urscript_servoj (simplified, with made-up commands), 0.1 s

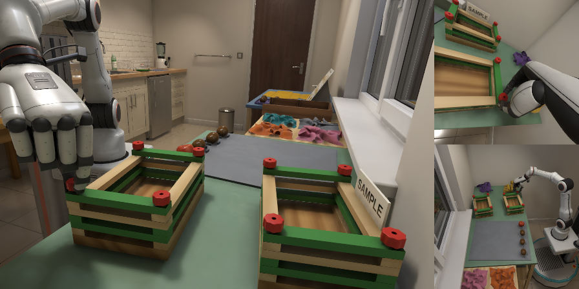R joints 70 13 91 15 59 -70, 368 -544 132, 1 0 -100, 87 -50 1, 10, tips 23 44 176, 22 87 178, 9 64 89, -15 61 79, -31 59 72. Torso joints 347. Base. Camera 689 -908 347, -18 93 -32, 98 20 4
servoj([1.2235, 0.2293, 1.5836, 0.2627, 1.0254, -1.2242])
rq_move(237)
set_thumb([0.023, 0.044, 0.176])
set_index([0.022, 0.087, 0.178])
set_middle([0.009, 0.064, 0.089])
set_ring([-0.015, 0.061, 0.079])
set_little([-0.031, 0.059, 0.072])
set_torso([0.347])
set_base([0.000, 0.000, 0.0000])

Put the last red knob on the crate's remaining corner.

servoj([1.2232, 0.2304, 1.5887, 0.2640, 1.0187, -1.2246])
rq_move(255)
set_thumb([0.022, 0.056, 0.173])
set_index([0.024, 0.073, 0.174])
set_base([0.000, 0.000, -0.0001])
